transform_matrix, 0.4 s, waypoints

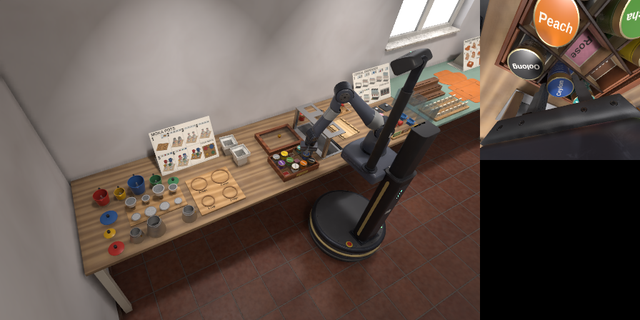R 321 309 69, 17 -11 -98, 55 83 0, 49. Base. Camera -749 1422 1510, 61 -34 -72, -47 -88 1
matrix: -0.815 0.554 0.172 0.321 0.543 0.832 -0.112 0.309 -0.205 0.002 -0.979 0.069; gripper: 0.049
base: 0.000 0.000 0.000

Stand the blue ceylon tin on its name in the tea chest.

matrix: -0.815 0.554 0.172 0.322 0.542 0.833 -0.112 0.310 -0.206 0.002 -0.979 0.070; gripper: 0.039
